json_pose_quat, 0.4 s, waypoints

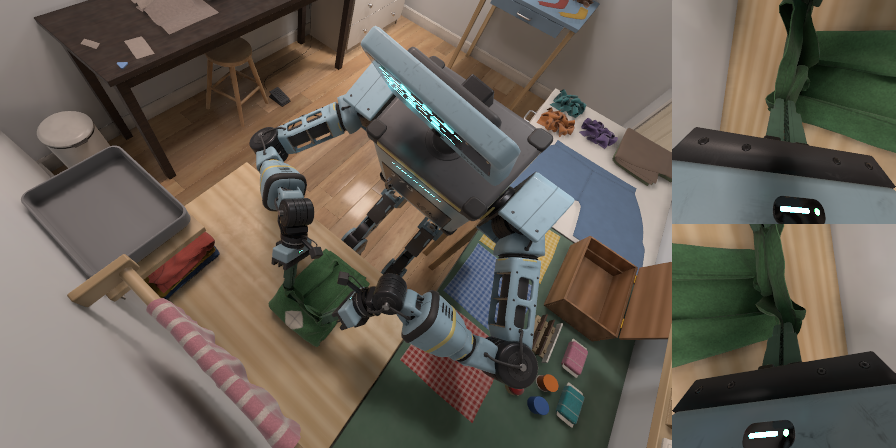R 547 -67 885, 47 41 -78, 84 5 53, 2. L 540 71 884, 52 -35 -78, -85 -8 -53, 3. Base. Camera 715 120 1709, -42 -24 -87, -70 70 14
{"right": {"position": [0.547, -0.067, 0.885], "rotation": [0.051, 0.606, 0.724, 0.326], "gripper": 0.002}, "left": {"position": [0.540, 0.071, 0.884], "rotation": [0.068, -0.659, 0.676, -0.324], "gripper": 0.003}, "base": [0.000, 0.000, 0.000]}

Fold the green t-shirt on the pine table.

{"right": {"position": [0.546, -0.067, 0.886], "rotation": [0.051, 0.606, 0.724, 0.327], "gripper": 0.000}, "left": {"position": [0.539, 0.071, 0.885], "rotation": [0.069, -0.658, 0.676, -0.324], "gripper": 0.001}, "base": [-0.090, -0.006, -0.001]}
